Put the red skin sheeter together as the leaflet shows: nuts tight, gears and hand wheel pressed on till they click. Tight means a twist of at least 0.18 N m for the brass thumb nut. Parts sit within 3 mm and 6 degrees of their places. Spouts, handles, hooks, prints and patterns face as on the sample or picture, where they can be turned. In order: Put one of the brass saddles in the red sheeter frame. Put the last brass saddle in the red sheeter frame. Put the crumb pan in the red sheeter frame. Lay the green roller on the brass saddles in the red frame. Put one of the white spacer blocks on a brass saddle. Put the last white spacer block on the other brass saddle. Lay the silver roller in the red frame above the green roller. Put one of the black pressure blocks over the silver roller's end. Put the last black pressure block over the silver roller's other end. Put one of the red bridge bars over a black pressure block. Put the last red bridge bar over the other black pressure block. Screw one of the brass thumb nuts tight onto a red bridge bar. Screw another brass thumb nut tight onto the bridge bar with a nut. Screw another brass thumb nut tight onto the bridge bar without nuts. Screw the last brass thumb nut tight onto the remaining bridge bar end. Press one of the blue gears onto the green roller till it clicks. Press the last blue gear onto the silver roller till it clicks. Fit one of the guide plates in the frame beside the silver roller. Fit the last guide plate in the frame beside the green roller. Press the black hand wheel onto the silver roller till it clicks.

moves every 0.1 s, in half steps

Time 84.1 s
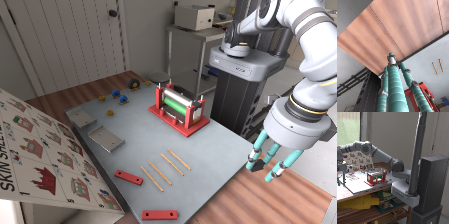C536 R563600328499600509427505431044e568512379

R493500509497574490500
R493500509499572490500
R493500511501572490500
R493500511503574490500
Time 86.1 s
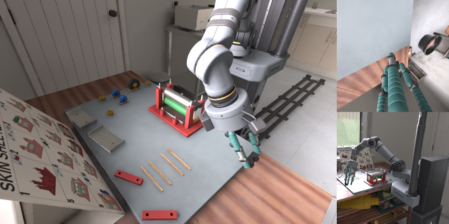C536 R556599338550587493540484590044e543505389

R493498509534562480500
R493498511536562480500
R493498511538560480500
R493500511538560480500
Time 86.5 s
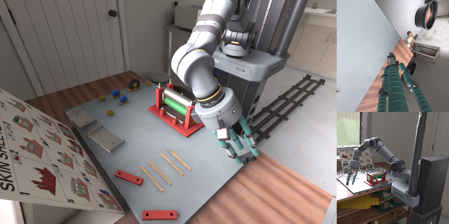C536 R554599340558581490571455555044e538508390

R493500509540558479500
R493500509542556477500
R493498509544556477500
R493498509544554477500
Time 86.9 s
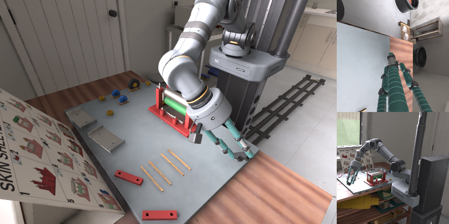C536 R553599342566574487575434504044e533510391

R495498511546552477500
R493500511547552475500
R493502509549550474500
R493504509549548474500
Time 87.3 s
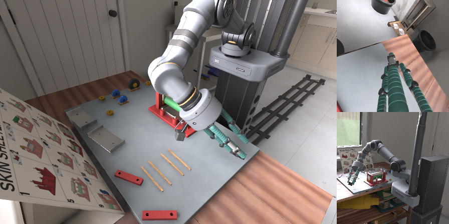C536 R552599344574566485553430452044e528515392

R493506509552546476500
R493508509552544476500
R493508509546538477500
R493508509538532480500
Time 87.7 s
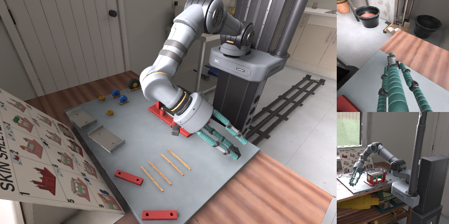C536 R550600346580558483520448417044e523520393

R496506504525520487500
R500502502513510494500
hold
hold
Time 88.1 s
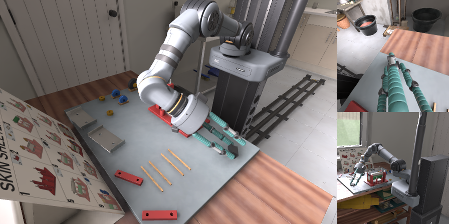C536 R550601347581555482508459409044e521522393

hold
R500506500500500500500
R500510500
R500510500
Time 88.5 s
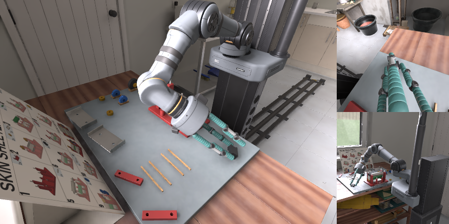C536 R550602347581555482508459409044e521523393

R500510500
hold
hold
hold
R500500500500500500514
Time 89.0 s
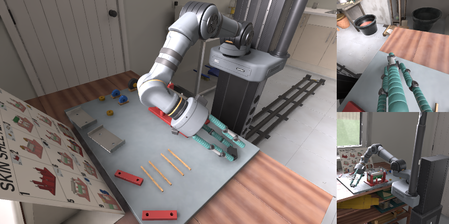C536 R550603347581555482508459409044e521524393

hold
hold
hold
hold
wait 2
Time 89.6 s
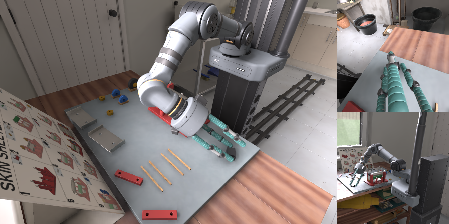C536 R550603347581555482508459409053e521524393

hold
hold
hold
R500492500
R500482500
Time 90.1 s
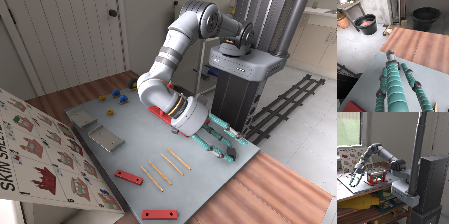C536 R550602347581555482508459409058e521524393

R502466500496498502500e515476504
R502460502491492511487
R505470506479478527500
R505486509467464542500
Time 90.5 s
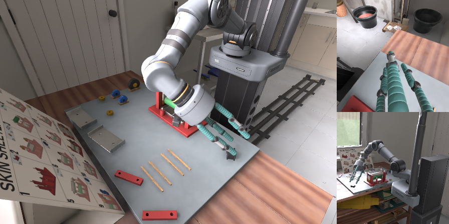C536 R550595348575564484524450417050e526515395

R505498511460448555500
R505504511459438563500
R505508511463430563500
R504508514471424562500
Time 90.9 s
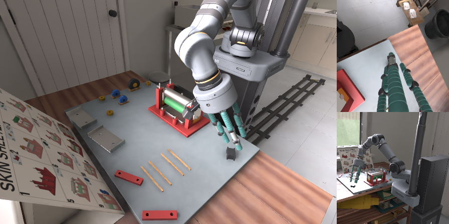C536 R551596351546588490578454458045e543499397

R502510514479420561500
R503510512486418558500
R505510509496424551500
R503508508501436542500
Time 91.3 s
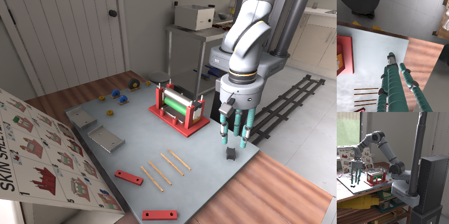C536 R552598353511599498598489515045e562490398

R501506506503458528500
R500502504502478516500
hold
hold
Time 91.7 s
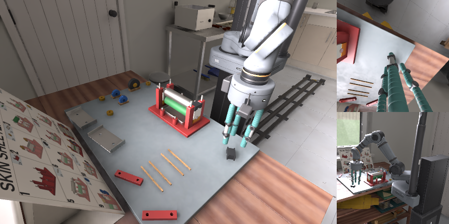C536 R552599354501600499595500530045e569489398

hold
R496506500502500500500
R494512503
R496524502502500500500
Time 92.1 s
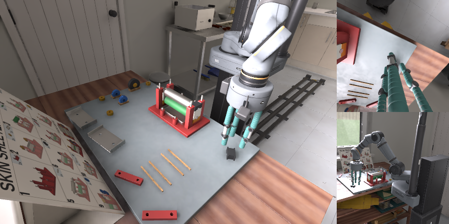C536 R551601354501600501595499530045e568490397

R498530500
R500526498
R500516500500500500472
R500508502
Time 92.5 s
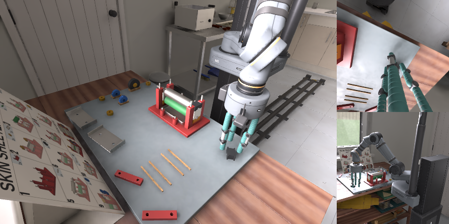C536 R551605354501600501595499530043e567492395

hold
hold
hold
hold
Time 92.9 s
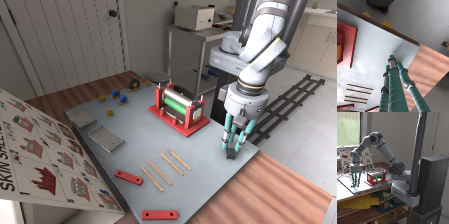C536 R551606354501600501595499530028e567492395

hold
hold
R500494500
R498482502502502500500
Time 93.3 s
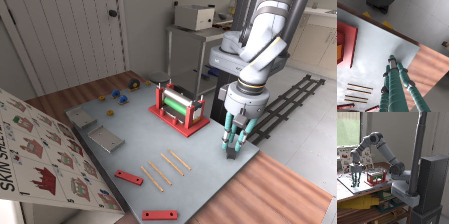C536 R551605354501600501595499530028e567492395

R489458513502504500500
R481438524500506500500
R467428542500512500500
R456428557502516500500
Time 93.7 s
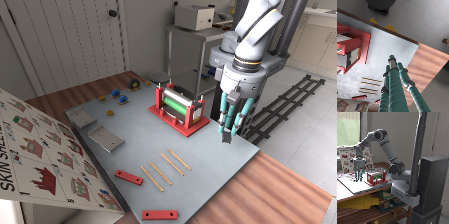C536 R546591361501600501597499523027e567486403

R451430564502518500500
R449432566502518500500
R447436568502518500500
R445442569502520500500
